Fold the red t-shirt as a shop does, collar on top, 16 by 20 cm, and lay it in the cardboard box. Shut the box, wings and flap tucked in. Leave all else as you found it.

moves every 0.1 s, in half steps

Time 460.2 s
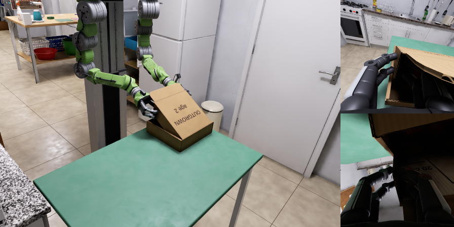C529 R494654527569533436571485569005t518485647i518505643m482512646r482492644e383631603 L535654571569532436437485424000t519510645i518494646m482487646r482502645e462623682

Rt500495499i500510502m500507500r500491501
Rt500496500i500510503r500489503
Rt500498500i500509503r500492503 Lr500492495
hold
Ri500503501 Lt500499499i500504498m500507497r500493496
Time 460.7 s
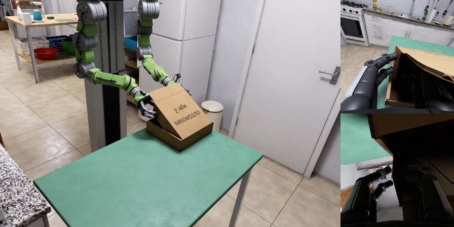C529 R494654527569533436571485569020t518480646i518516646m482519646r482482646e383631603 L535654571569532436437485424000t519510645i518494646m482487646r482502644e463623682

Lt500501500i500502499m500505498r500496498
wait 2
R486492512i500501500 Lt500499500
R473486524
R462482533499498499500
R459478536
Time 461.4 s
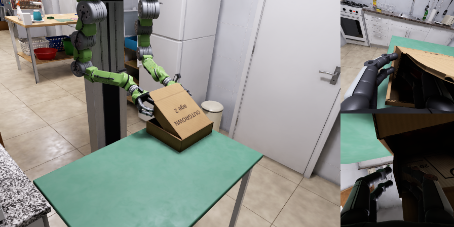C529 R489652531569533436571485569022t518480646i518519646m482519646r482481646e377629606 L535654571569533436437485424001t519511645i518494645m482487646r482503645e463623682

R462478533496498504500
R466480528493496510500
R466482525489492517500 L500500500
R465482523485488522500
R467482518485488525500
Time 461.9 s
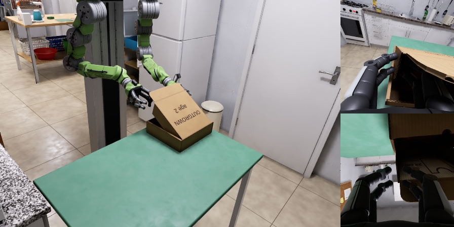C529 R480647538569536438567498574022t518480646i518519646m482519646r482481646e366624609 L535654571569533436437485424001t519511645i518494645m482487646r482503645e463623682

R468482517485488525500
R471484511485488525500
R473488505485488525500
R479490502485488522500
R482492499487490520500 Lm500504499
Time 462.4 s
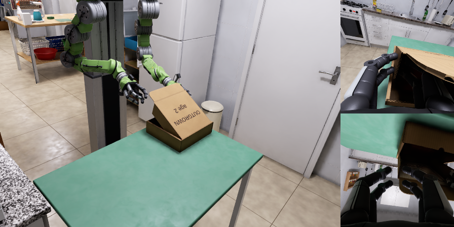C529 R472644541567543440558520579022t518480646i518519646m482519646r482481646e362619614 L535654571569532436437485424001t519511645i518494645m482487646r482503645e463623682

R487494496489492517500
R491494495492494514500
R494496497495496509500
hold
hold
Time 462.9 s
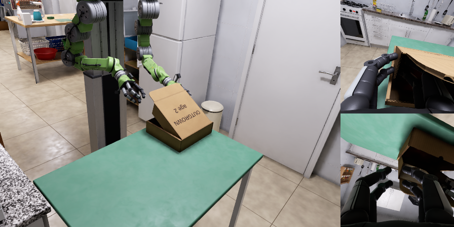C529 R470642540565547440549533580022t518480646i518519646m482519646r482481646e362619616 L535654571569533436437485424001t519511645i518494645m482487646r482503645e463623682

hold
R499494501497496506500t500504500i500496500m500496500r500504500
R499488501495492512500
R499482504491488516500t500504500i500496500m500496500
R500480508489486517500t500504500i500495500m500496500r500504500
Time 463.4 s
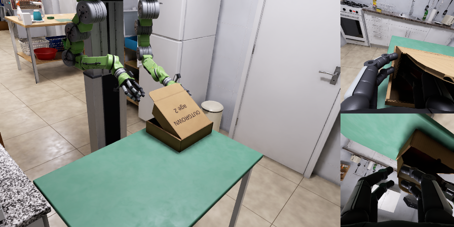C529 R469640541565549442541541581014t518485646i518515646m482515646r482485646e363619616 L535654571569533436437485424001t519511645i518494645m482487646r482503645e463623682

R502478510489486520500t500504500m500496500r500504500
R503478511488484522500t500504500i500496500m500496500r500504500
R508476512487482523500t500504500i500495500m500496500r500504500
R512476517485482525500t500504500m500496500r500504500
R515478519485480525500t500504500i500495500m500496500r500504500e514502467
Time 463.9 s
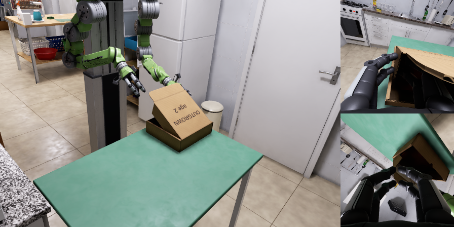C529 R471635544563556446520556581003t518490646i518509647m482510646r482490646e365620612 L535654571569533436437485424001t519511645i518494645m482487646r482503645e463623682

R516480521487480526500t500504500i500495500m500496500r500504500
R518482522485480527500t500504500m500495500r500504500
R521486525485480527500t500501500i500497499m500497499r500503499
R524486525484480526500t500507497i500489495m500489496r500510496
R524488525484480526500t500504498i500493497m500494497r500506497
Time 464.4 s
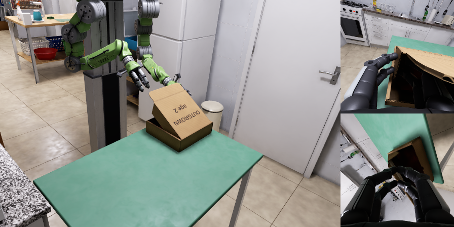C529 R476630551558564449488569572000t518494646i518506647m482506646r482494646e372622602 L535654571569533436437485424001t519511645i518494645m482487646r482503645e463623682

R524492525487480526500m500495498r500505498
R526494524488480525500
R535494524487480523500
R543496521487478520500t500503499i500495498
R547498519489480517500m500496498
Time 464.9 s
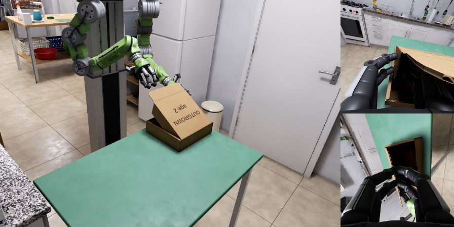C529 R485629557553569451460571558000t518493647i518506647m482506646r482494646e384623595 L535654571569533436437485424001t519511645i518494645m482487646r482503645e463623682

R549498518491482516500
R546498515492484514500r500504498
R537498513495486512500
R520498508497492506500
R506498503
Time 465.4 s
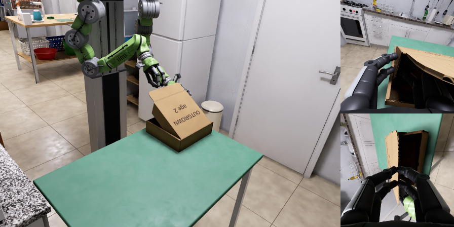C529 R495629560551572453447569549000t518493647i518506647m482506646r482494646e397623593 L535654571569533436437485424001t519511645i518494645m482487646r482503645e463623682

R499500501500500500500t500503498i500496498
Rm500496498
Rt500502498
R501502499
R503504497
R503506497
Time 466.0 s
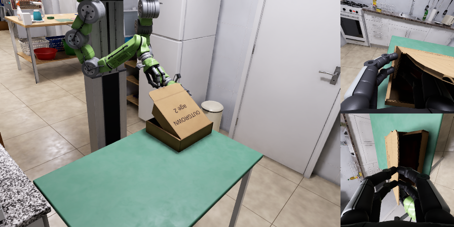C529 R495630559551572453447569549000t518493646i518506646m482506646r482494646e397624593 L535654571569533436437485424001t519511645i518494645m482487646r482503645e463623682

R503508497
R503508497
R503506497
Rm500497498
R503502500r500503498
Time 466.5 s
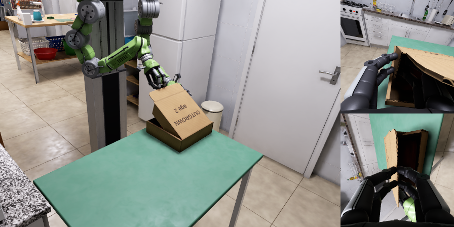C529 R496631559551572453447569549000t518493646i518505646m482507646r482494646e397624593 L535654571569533436437485424001t519511645i518494645m482487646r482503645e463623682

hold
R500500500
Li500502500m500504499r500496499
Li500501500m500501500r500499500
Lt500501500i500499500m500499500r500501500
Lt500502500m500498500
Ri500497499 Lt500503500i500498500m500498500r500502500
Lt500503500i500497500m500497500r500503500
Lt500506500i500492500m500494500r500508500
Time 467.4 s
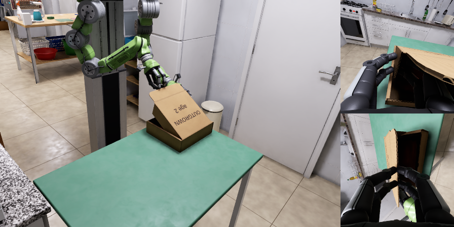C529 R496631559551572453447569549000t518493646i518505646m482507646r482494645e398624593 L535654571569533436437485424006t519514646i518492646m482485646r482505645e463623682

Lt500504501i500490501m500496500r500512501
Rt500502499 Lt500503501m500498500r500511501
Li500494501
Li500497500r500504501
hold
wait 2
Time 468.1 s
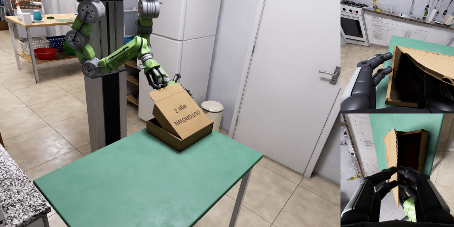C529 R496631559551572453447569549000t518492646i518505646m482507646r482494645e398624593 L535654571569533436437485424021t519518647i518481646m482481646r482518647e463623682

L492496509
L484494515501500501500t500501500
L478490521503500503500
L475488524506500503500
L475486524506500503500
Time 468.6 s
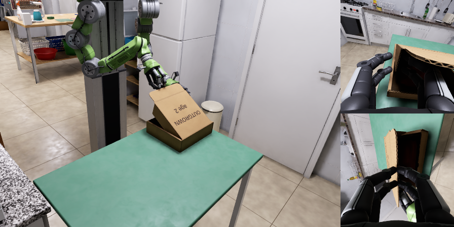C529 R496631559551572453447569549000t518492646i518505646m482507646r482494645e398624593 L531652575569535437437486424022t519519647i518481646m482481646r482519647e462621687

L475486524504500504500
Re496494499 L474484525506500503500e497498530
L474482528506502503500e497502533
L476480535509502505500e494494536
L479476543510502507500e490486537
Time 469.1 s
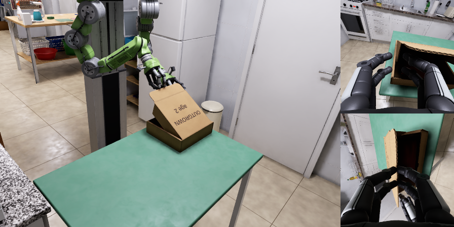C529 R496631559551572453447569549000t518492646i518505646m482507646r482494645e397624593 L524648583567541438437488424022t519519647i518481646m482481646r482519647e460619695

L485472549510502507500e484484537
Re497494500 L489472550513500507500e480490533
L493468540513500507500e482494519
L497464527512502508500e486498503
L502454513516502509500e493506478
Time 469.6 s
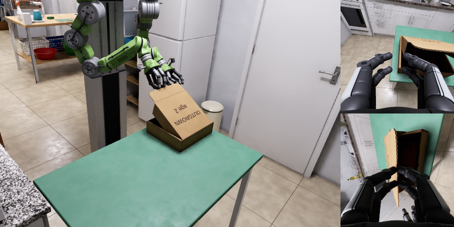C529 R496631559551572453447569549000t518492646i518505646m482507646r482494645e397623593 L522640594563552442436492424022t519519647i518481646m482481646r482519647e456616702

L501444501519504512500e504510455
L503436494520504513500
L505434494522504515500
L505440494522506515500
L507454493520506513500
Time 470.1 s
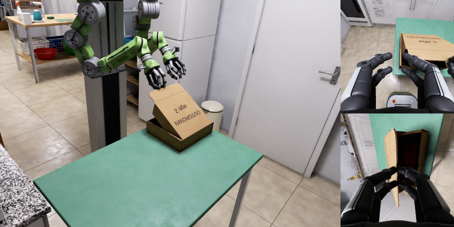C529 R496631559551572453447569549000t518492646i518505646m482507646r482494645e397623593 L522625593553569451433498426022t519519647i518481646m482481646r482519647e459617686

L508474491516502512500
L509490487512500511500
L511498480509500508500
L513500471507500507500
L511502464507500507500
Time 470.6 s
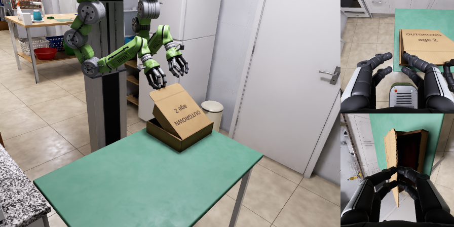C529 R496631559551572453447569549000t518492646i518505646m482507646r482494645e397623593 L525622590546578457432500426022t519519647i518481646m482481646r482519647e466615672

L511502459506500508500
L514504456505500507500
L517506453506500505500
Rt500503499 L515506451506500505500
L514506450503500506500
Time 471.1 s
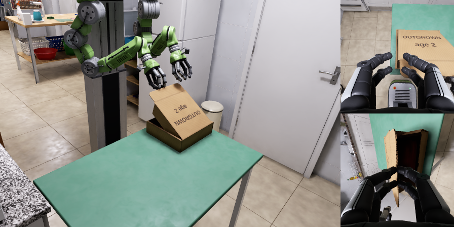C529 R496631559551572453447569549000t518492646i518505646m482507646r482494645e397623593 L529624577541583463432500426022t519519647i518481646m482481646r482519647e473612658

L514510453503500506500
L512510457504500504500
L513510460504500504500
L510508466
L505504480
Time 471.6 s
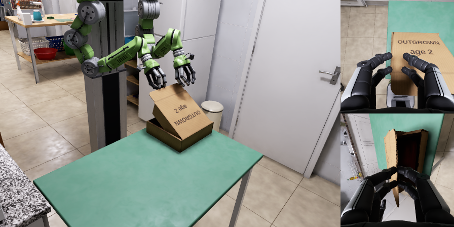C529 R496631559551572453447569549000t518493646i518505646m482507646r482494645e397623593 L533626565537586466433500426022t519519647i518481646m482481646r482519647e479609646

hold
L499498501
hold
hold
R499502501499500501500
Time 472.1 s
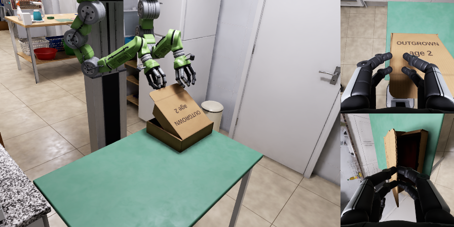C529 R496631559551572453447569549000t518493646i518506646m482507646r482494645e397623593 L533627564537586466432500426022t519519647i518481646m482481646r482519647e479609646

R499504501500500503500
R497506503503500503500t500501499m500496499
R497508503503500503500t500504498i500494497m500493497r500507497
R497510503503500506500m500492497r500508497
R499510504503500506500i500494497
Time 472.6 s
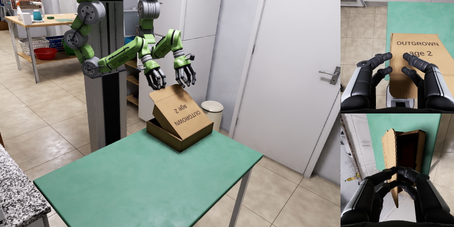C529 R496633559549574454445567550000t518494645i518504646m482506645r482494645e398623593 L533627564538586466432500426022t519519647i518481646m482481646r482519647e479609646

R499512504t500505499
R496512504501500501500i500493497 L499500501501500501500
R494514503501500501500
R496516504 L499498501
R495516506t500505498i500493497r500508497
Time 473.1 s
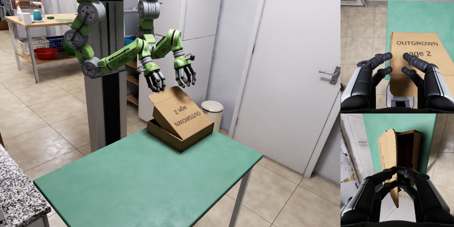C529 R495637560547576456444565551000t518494646i518504646m482505645r482495645e397623593 L533627564537587467433500426022t519519647i518481646m482481646r482519647e479609646

R495516506499500499500m500493498
R496516504i500492497
R497516503
R497516503499500499500m500493497
R497518503
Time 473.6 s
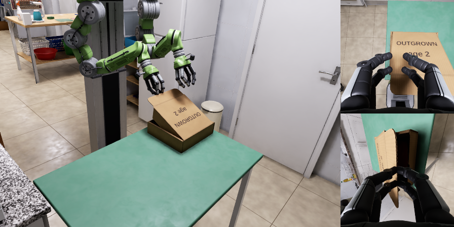C529 R494641561548575455444566551000t518495646i518503646m482505646r482494646e394624593 L533627564537587467432500426022t519519647i518481646m482481646r482519647e479609646

R499516501497500497500
R499516501
R499518501497500497500
R499516501
R499516501497500497500
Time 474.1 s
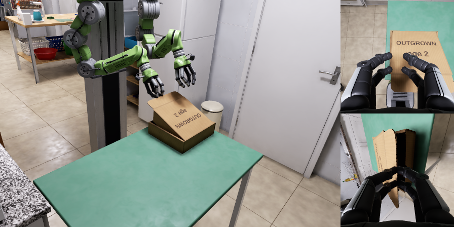C529 R494645561549573453446568550000t518495646i518503646m482506646r482494646e391625593 L533627564537587467432500426022t519519647i518481646m482481646r482519647e479609646

R500514500498500496500
R500514500498498496500
R500512500497498497500
R501512499497500497500
R501512499497500497500
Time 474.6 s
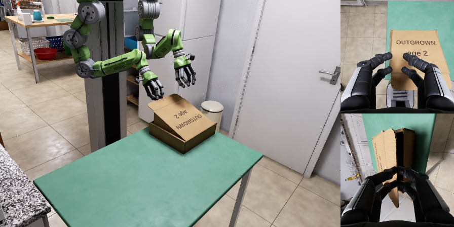C529 R494649561552571452448570548000t518495646i518503646m482503645r482496645e388626593 L533627564537587467432500426022t519519647i518481646m482481646r482519647e479609646

R501510499497500497500
R500508500497500497500
hold
R500502500
Rt500505498i500493497m500494497r500507497
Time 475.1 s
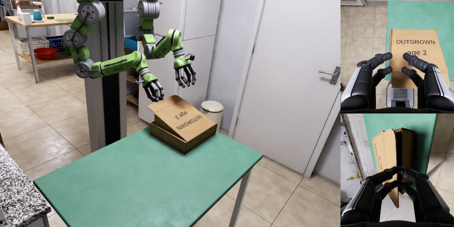C529 R495651560553569451449572547000t518495646i518503646m482503645r482496645e387626593 L533627564537587467432500426022t519519647i518481646m482481646r482519647e479609646

Ri500492496m500493497r500508497
Rt500506497i500490495m500491496r500510496 L500500500t500503500i500497500m500497500r500504500
Rt500507497i500489494m500490495r500511495 L505504491t500508500i500491500m500491500r500509500
Rt500508496i500488494m500489494r500512494 L513508480t500513500i500486500m500486500r500514500
Rt501509496i500486493m500487493r500513493 L519512471t500516500i500483500m500483500r500517500
Rt501510495i500485492m500486492r500515492 L520516467t500518500i500481500m500482500r500519500
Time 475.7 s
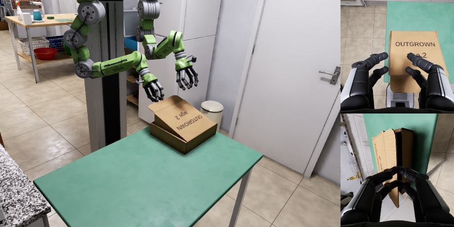C529 R495651560553569451449572547000t518495646i518503646m482504646r482496645e387626593 L535629560537587467433500426047t519532647i518469647m482469647r482531647e481609642

Rt500511495i500484491m500484492r500516492 L521516462t500516500i500483500m500483500r500517500
Rt500511494i500483491m500484491 L523520461
L525522458
Rt500507497i500489495m500489495r500511495 L527524457
Rt500505498i500493497m500492497r500507497 L527526457
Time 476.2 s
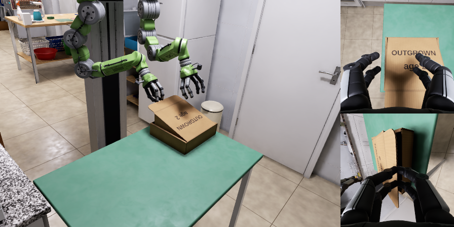C529 R495651560553569451449572547000t518495646i518503646m482506646r482495646e387626593 L542635549537587467433501426079t519548647i518453647m482452647r482547647e486607633

L527528457497502500500
Rm500491496 L528530455
L528530455
L527532457
L527534457
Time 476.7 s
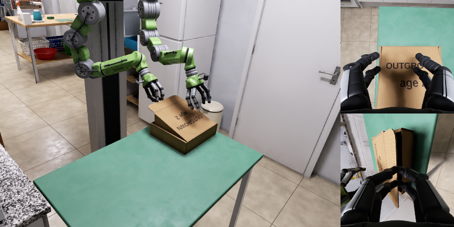C529 R495651560553569451449572547000t518495646i518503646m482506647r482495646e387626593 L550643536536587466432500427079t519548647i518452647m482452647r482548647e491605624

L527534459
L524534462
L521534465
L520532467
L520530470499500499500
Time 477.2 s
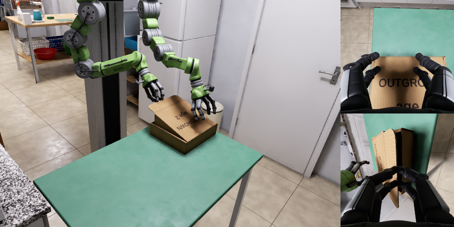C529 R495651560553569451449572547000t518495646i518503646m482506647r482495646e387626593 L556652527536587466432500427079t519548647i518452647m482452647r482548647e497601615

L517528472
L515526478
L511522483
L505512491
hold
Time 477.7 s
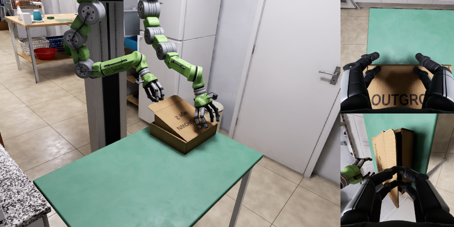C529 R495651560553569451449572547000t518495646i518503646m482506647r482495646e387626593 L560659520537587466432500427079t519548647i518452647m482452647r482548647e500597609

L499498501
hold
hold
L500504503
L501512501
L501516501
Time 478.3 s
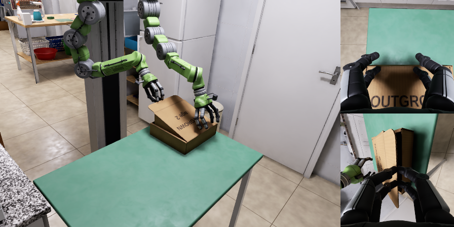C529 R495651560553569451449572547000t518494647i518505647m482506647r482495646e387626593 L560660520537587466432500427079t519548647i518452647m482452647r482548647e501597608

Ri500491496 L501516501
L499516501
L499514501
Rr500507497
L500500503
